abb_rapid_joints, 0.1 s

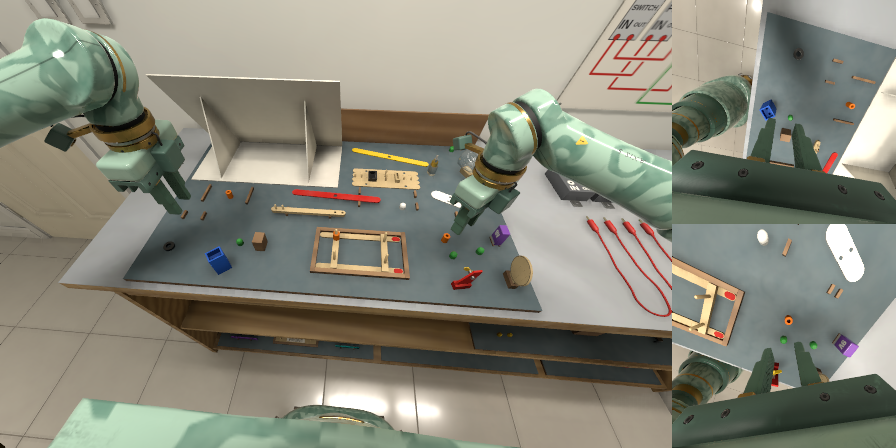R joints 78 44 -72 102 -144 121 -26, 483 -220 111, -1 -1 -100, 63 -77 0, 29. L joints 87 64 -71 116 134 -125 6, 427 309 186, 0 0 -100, 100 1 0, 25. Torso joints 332. Base. Camera 143 7 512, 62 6 -78, 9 -100 0
T_ROB_R: MoveAbsJ [77.8,43.8,-71.7,102.1,-143.9,121.0,-25.5], vmax, fine, tool0;
T_ROB_R: g_MoveTo 29.3;
T_ROB_L: MoveAbsJ [86.6,64.0,-70.8,115.6,134.2,-125.5,5.7], vmax, fine, tool0;
T_ROB_L: g_MoveTo 24.7;
Set_torso [332.1];
Set_base [0.0,0.0,0.0];

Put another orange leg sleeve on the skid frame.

T_ROB_R: MoveAbsJ [74.5,41.7,-70.5,97.9,-146.6,118.9,-12.4], vmax, fine, tool0;
T_ROB_L: MoveAbsJ [86.2,67.9,-69.9,115.3,135.1,-126.1,1.9], vmax, fine, tool0;
